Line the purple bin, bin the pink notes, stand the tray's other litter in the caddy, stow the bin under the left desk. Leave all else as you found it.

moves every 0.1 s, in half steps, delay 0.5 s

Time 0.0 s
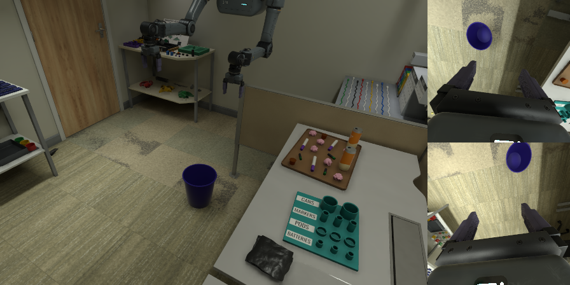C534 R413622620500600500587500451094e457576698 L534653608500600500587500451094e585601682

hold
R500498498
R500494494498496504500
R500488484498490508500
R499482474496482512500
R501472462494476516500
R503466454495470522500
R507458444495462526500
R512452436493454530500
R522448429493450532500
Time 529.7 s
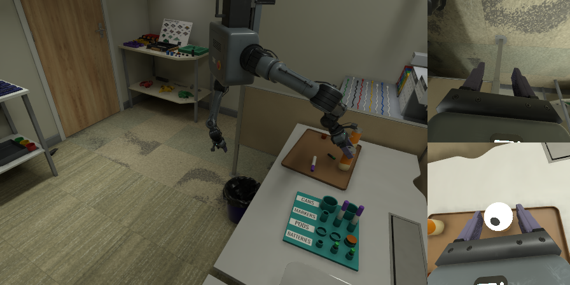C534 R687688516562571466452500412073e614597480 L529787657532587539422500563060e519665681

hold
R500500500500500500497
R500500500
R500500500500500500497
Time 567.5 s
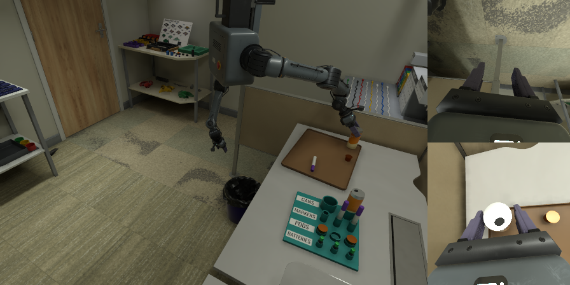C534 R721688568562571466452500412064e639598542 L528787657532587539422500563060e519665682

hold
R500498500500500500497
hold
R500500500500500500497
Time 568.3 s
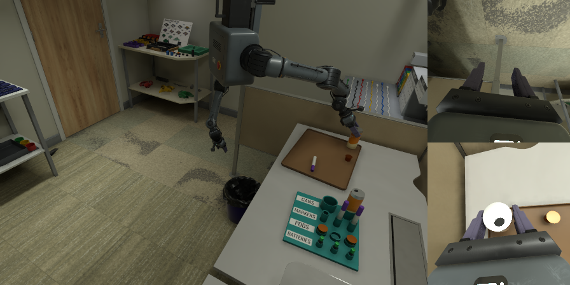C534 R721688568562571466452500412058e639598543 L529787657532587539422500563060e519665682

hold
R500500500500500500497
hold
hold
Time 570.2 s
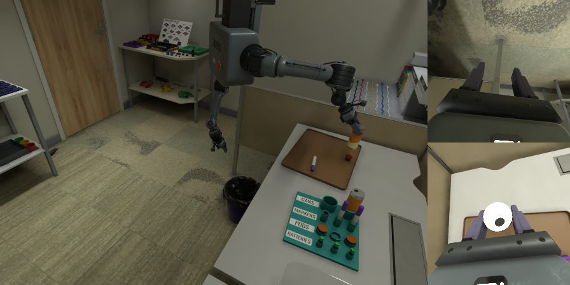C534 R698666532562571466452500412053e628581497 L529787657532587539422500563060e519665682

R444500413
R444500413
R444500413
R444500413
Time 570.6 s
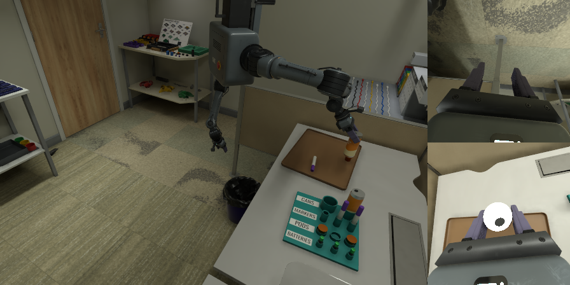C534 R685666513562571466452500412053e611583477 L529787657532587539422500563060e519665682

R444500413e359526463
R442500413
R442502415
R442502411
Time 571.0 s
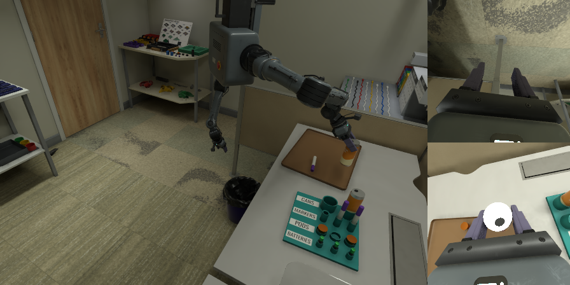C534 R674666497562571466452500412053e593585465 L529788657532587539422500563060e519665682

R444500411e388502507
R444500413e398500512
R444504415e412496516
R444508413e426488518
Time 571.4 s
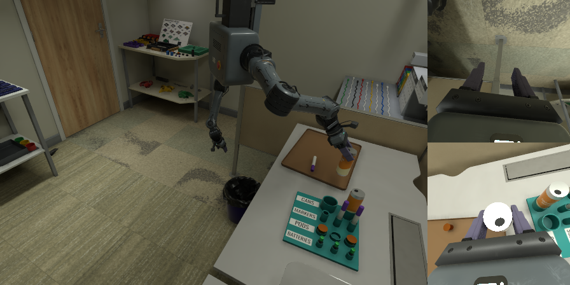C534 R659667475561571466451500413053e556591456 L528787657532587539422500563060e519665681

R448512417e438492517
R463520445
R481526472
R494520490
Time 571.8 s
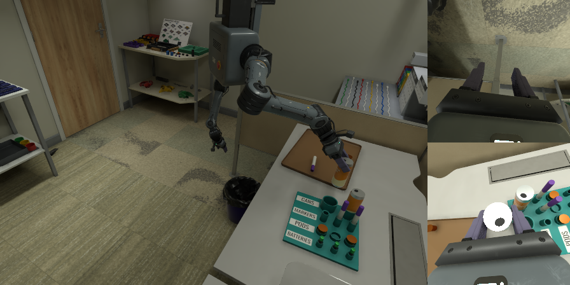C534 R647667456562571466452500412053e534590459 L528787657532587539422500563060e519665682

R500512498
hold
hold
hold
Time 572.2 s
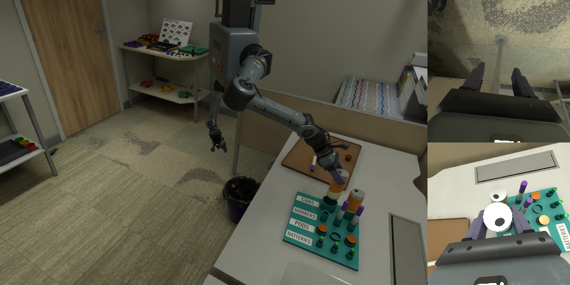C534 R638671444562571466452500412053e526589462 L528788656532587539422500563060e519665681

R500504502500500498500
R500508504
R498514502
R500520502
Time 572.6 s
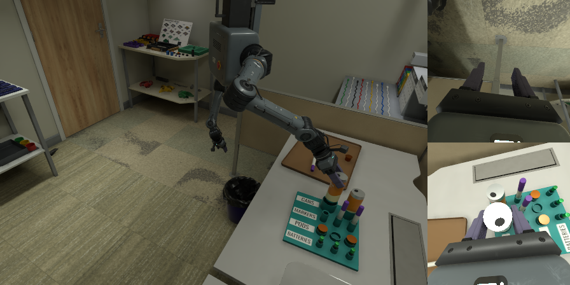C534 R638673443562571466452500412053e526590461 L529787657532587539422500563060e519665681

R500530500e506512498
R500536500e508516498
R500540502e512518498
R500538502
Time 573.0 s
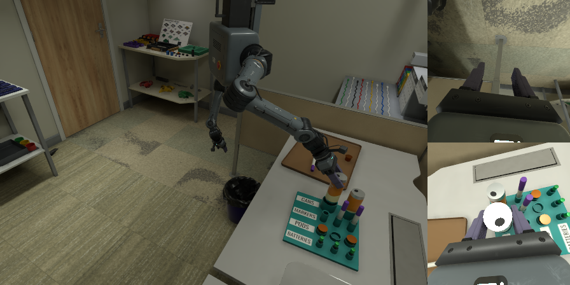C534 R638674444562570466452500412053e526590461 L528787657532587539422500563060e519665681

R500528500
R500516500
hold
hold
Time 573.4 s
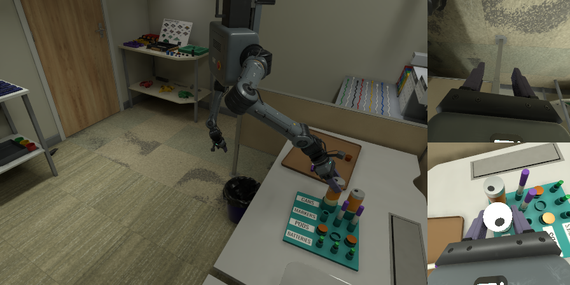C534 R638682444562570466452500412053e529593461 L528787657532587539422500563060e519665682

hold
R500500500500500500512
hold
hold
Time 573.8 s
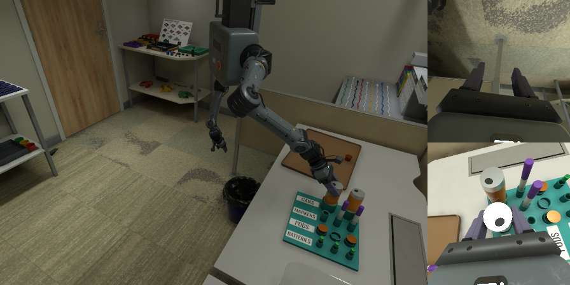C534 R638686444562570466452500412053e530594461 L529787657532587539422500563060e519665682

hold
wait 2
R500476500
R502436504e474478505
R512414518500500500497e478478505
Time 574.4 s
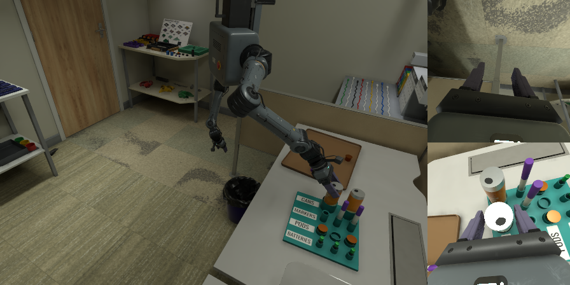C534 R638686444562570466452500412065e531595460 L529787657532587539422500563060e519665682

R529420541e504484498
R546442563e534494489
R556466577e558502483
R558482583e576506482
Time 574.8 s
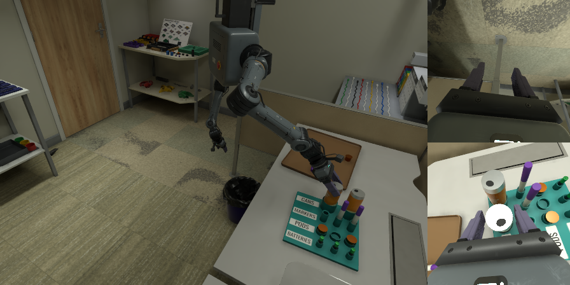C534 R638679444562570466452500412065e528592461 L529787657532587539422500563060e519665682

R560490585500500500497e592504484
R560494587e604502488
R560496587500500500496e612498491
R558500587e622492501
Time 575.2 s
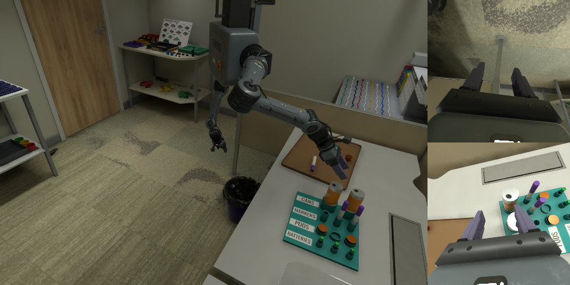C534 R645667454562570466452500412063e530590460 L528788656532587539422500563060e519665682

R560500587e632488513
R560500585502500502500
R560498585
R558502587
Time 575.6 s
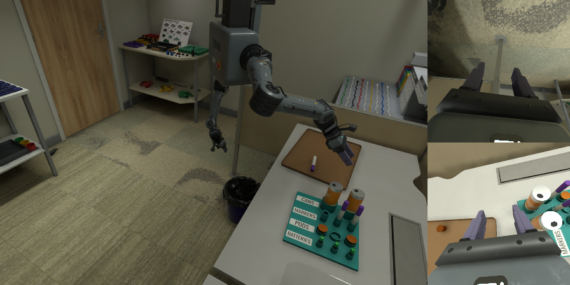C534 R660665475563570466452500412055e556591456 L529787656532587539422500563060e519665681

R558502587
R558504587
R558508587
R558514587
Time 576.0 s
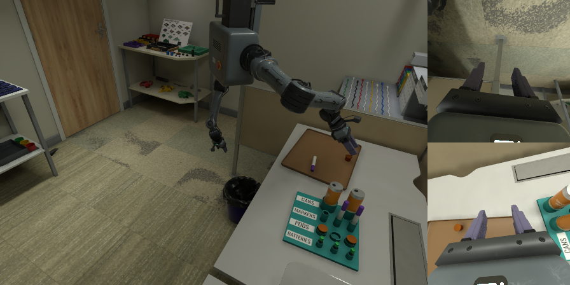C534 R673665494562571466452501412055e585587461 L529787657532587539422500563060e519665681

R556520585
R552534581e574502590
R548552571e564514584
R539568559
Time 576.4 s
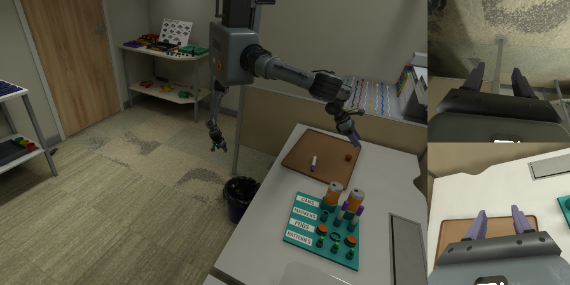C534 R687666513562571466452501412055e611582477 L529787657532587539422500563060e519665681

R529584545
R519582528
R508562514
R504536504
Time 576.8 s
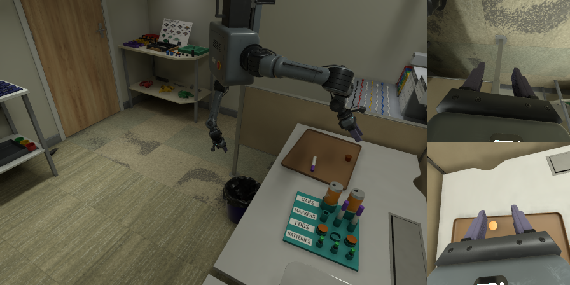C534 R697671528562571466452500412055e625582492 L529787657532587539422500563060e519665681

R502518498
R500508498
hold
hold
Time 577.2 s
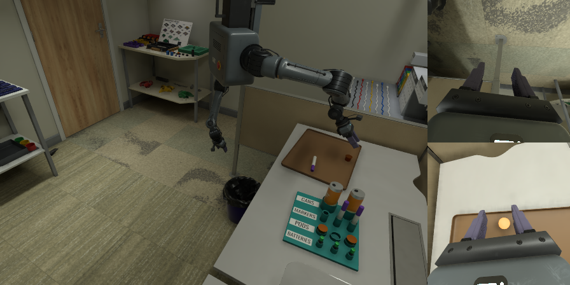C534 R703688537562571466452500412055e633591506 L529787657532587539422500563060e519665682

hold
R492532496
R486562492
R486566494e502528520
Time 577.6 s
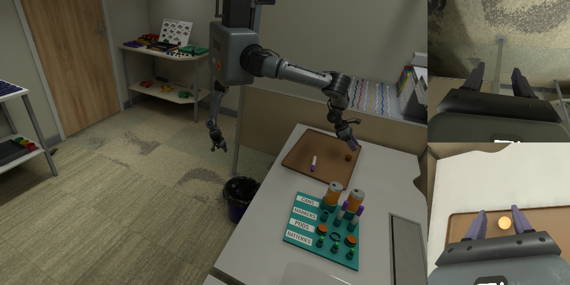C534 R703692537562571466452500412055e633594508 L529787657532587539422500563060e519665682

R494550498
R500534502500500500500
R502520500
R500510500
hold
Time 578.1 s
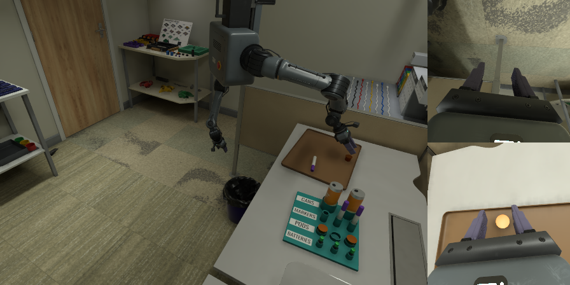C534 R702700536562571466452500412055e633598510 L529787656532587539422500563060e519665682

hold
R502498500500500500497
hold
hold
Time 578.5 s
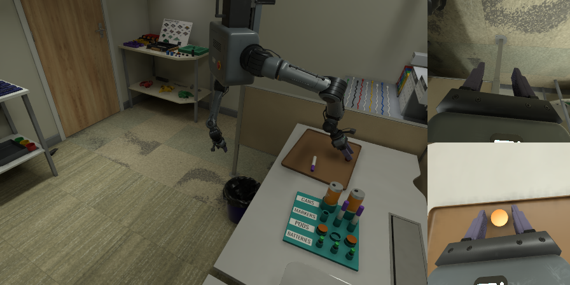C534 R701707536562571466452500412055e634601513 L529787657532587539422500563060e519665681

hold
R500500500500500500497
hold
R500500500500500500497
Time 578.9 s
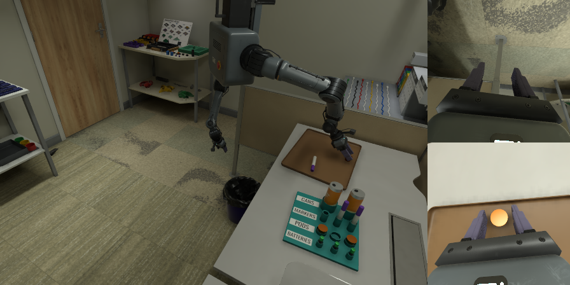C534 R701707536562571466452500412055e634601513 L529787657532587539422500563060e519665681

hold
R500500500500500500497
hold
R500500500500500500497
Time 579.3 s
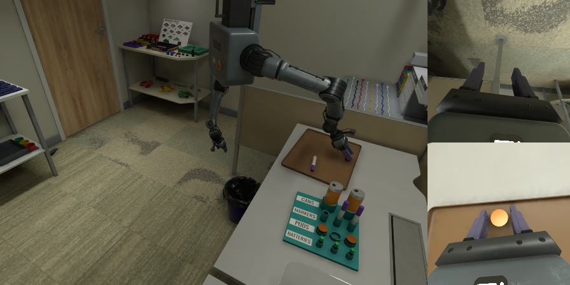C534 R701707536562571466452500412048e634601513 L529787657532587539422500563060e519665682

hold
R500500500500500500497
hold
R500500500500500500497
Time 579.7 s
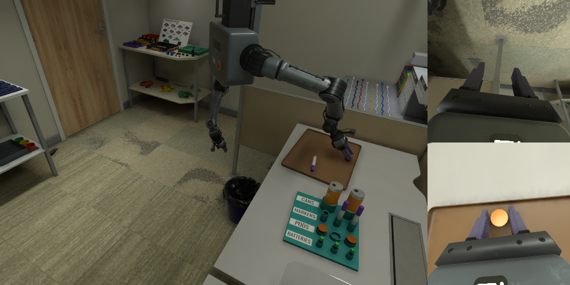C534 R701707536562571466452500412042e634601513 L529787657532587539422500563060e519665682

hold
R500500500500500500497
hold
hold
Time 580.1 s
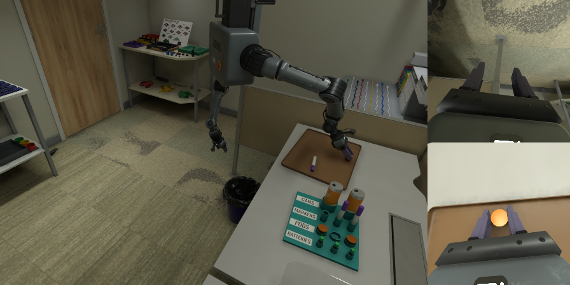C534 R701707536562571466452500412036e634601513 L529787657532587539422500563060e519665682

R498454496
R496408492
R496388486
R492392480
R490392480e481444456
R489394478
R485398468
R477406455
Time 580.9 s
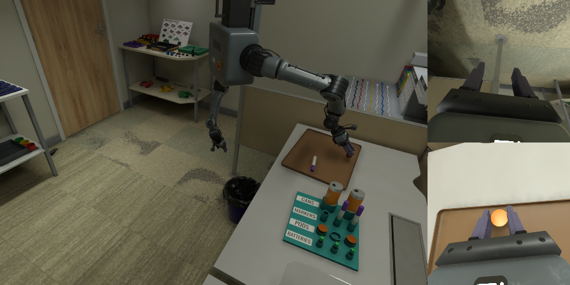C534 R701695535562571466452500412036e632593505 L529787657532587539422500563060e519665681

R469418439
R462432427
R456450417
R452466411
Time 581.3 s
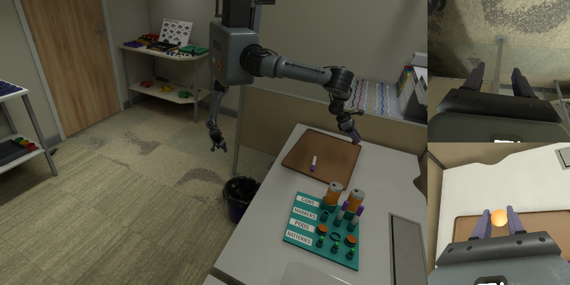C534 R698671531562571466452501412036e626582494 L529787657532587539422500563060e519665681

R452478405
R450488405
R450496403
R450498405498500500500
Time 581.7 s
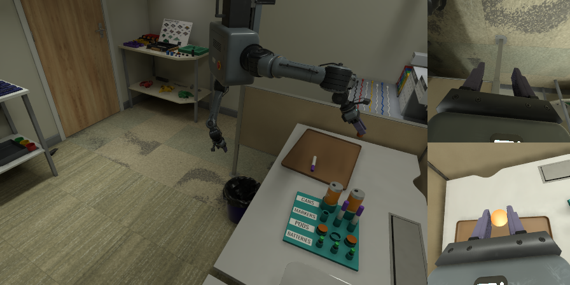C534 R691654517562571466452500412036e612579478 L529787657532587539422500563060e519665682

R448500405e373544461
R450500405e373548475
R450500405e376542485
R448500403e384534499
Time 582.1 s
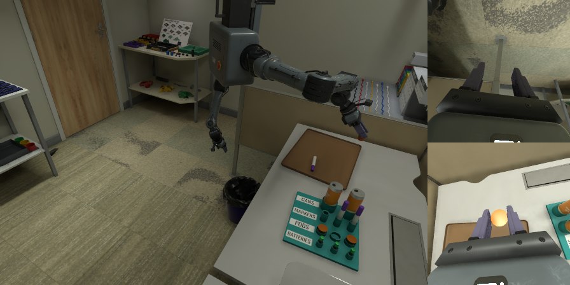C534 R680650496562571466452500412036e588584462 L529788656532587539422500563060e519665682

R448500403e392530507
R450500403e404524512
R450500403e412518514
R450500403e426514518
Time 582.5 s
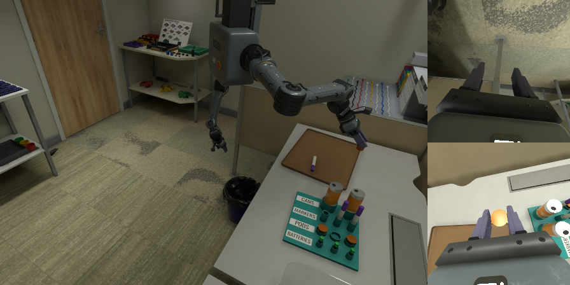C534 R669650476562571466452500412036e560594457 L528788656532587539422500563060e519665682

R450502405e436510518
R450506407e446506517
R450516407e454508517
R450526407e464508515
